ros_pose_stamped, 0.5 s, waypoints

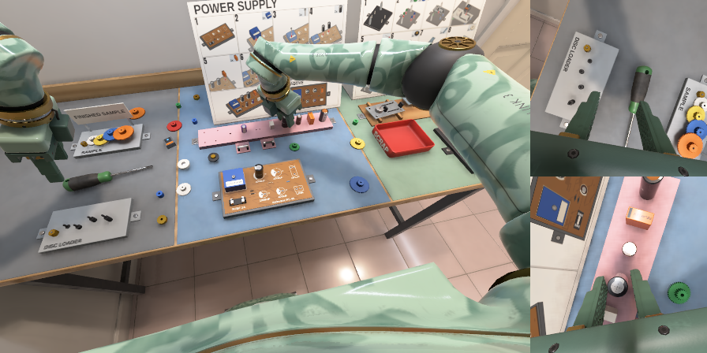R 610 -174 37, 17 -30 -94, -87 -49 0, 30. L 478 331 136, -5 36 -93, 99 14 1, 46. Base. Head -12 58. Camera 165 -15 463, 52 -11 -85, -21 -98 0
right_pose: {position: {x: 0.6104, y: -0.1741, z: 0.0371}, orientation: {x: 0.849, y: -0.499, z: 0.151, w: 0.090}}
right_gripper: {position: 0.0304}
left_pose: {position: {x: 0.4776, y: 0.3313, z: 0.1359}, orientation: {x: -0.643, y: -0.744, z: -0.123, w: 0.138}}
left_gripper: {position: 0.0464}
base: {forward: 0.0000, left: 0.0000, turn_left: 0.000}
head: {pan: -0.214, tilt: 1.008}

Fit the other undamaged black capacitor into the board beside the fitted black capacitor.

right_pose: {position: {x: 0.6104, y: -0.1739, z: 0.0526}, orientation: {x: 0.851, y: -0.496, z: 0.152, w: 0.089}}
right_gripper: {position: 0.0004}
left_pose: {position: {x: 0.4780, y: 0.3309, z: 0.1355}, orientation: {x: -0.643, y: -0.743, z: -0.123, w: 0.137}}
